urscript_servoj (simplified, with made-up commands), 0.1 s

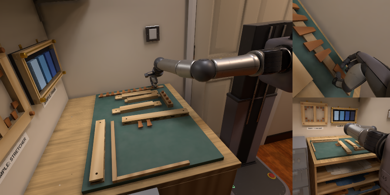R joints 104 85 -97 82 81 -47 11, -305 -560 23, 0 0 -100, -100 -10 0, 6, tips 15 25 90, 15 51 91, 6 37 56, -8 34 51. Torso joints 717. Base. Camera 620 -771 449, -87 15 -46, 21 98 -8
servoj([1.8191, 1.4766, -1.6969, 1.4285, 1.4161, -0.8129, 0.1919])
rq_move(236)
set_thumb([0.015, 0.025, 0.090])
set_index([0.015, 0.051, 0.091])
set_middle([0.006, 0.037, 0.056])
set_ring([-0.008, 0.034, 0.051])
set_torso([0.717])
set_base([0.000, 0.000, 0.0000])

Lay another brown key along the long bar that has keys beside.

servoj([1.8106, 1.4727, -1.7078, 1.4357, 1.4241, -0.8317, 0.1842])
rq_move(248)
set_thumb([0.015, 0.029, 0.089])
set_index([0.015, 0.049, 0.090])
set_ring([-0.008, 0.035, 0.050])
set_base([0.000, 0.000, -0.0001])
